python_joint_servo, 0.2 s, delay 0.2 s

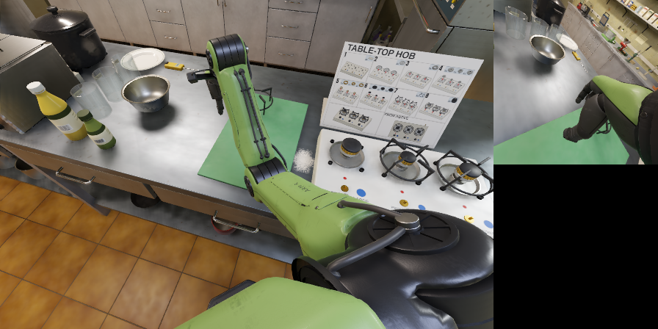R joints 44 3 95 -103 4, 639 -182 191, 0 0 -100, 100 -9 0, 40, tips 15 9 124, 15 85 125, 6 44 74, -10 40 66. Torso joints 747. Base. Head -26 54. Camera 116 -32 612, 52 -25 -81, -44 -90 0
arm.servo_j([0.776, 0.053, 1.666, -1.801, 0.064])
arm.gripper.move(0.040)
arm.move_thumb(0.015, 0.009, 0.124)
arm.move_index(0.015, 0.085, 0.125)
arm.move_middle(0.006, 0.044, 0.074)
arm.move_ring(-0.010, 0.040, 0.066)
torso.move(0.747)
base.move(0.000, 0.000, 0.000)
head.move(-0.451, 0.951)

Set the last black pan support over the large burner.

arm.servo_j([0.774, 0.051, 1.672, -1.803, 0.064])
arm.gripper.move(0.041)
arm.move_thumb(0.016, 0.009, 0.125)
arm.move_middle(0.006, 0.043, 0.074)
arm.move_ring(-0.010, 0.040, 0.065)
base.move(0.026, -0.001, -0.088)
head.move(-0.450, 0.951)
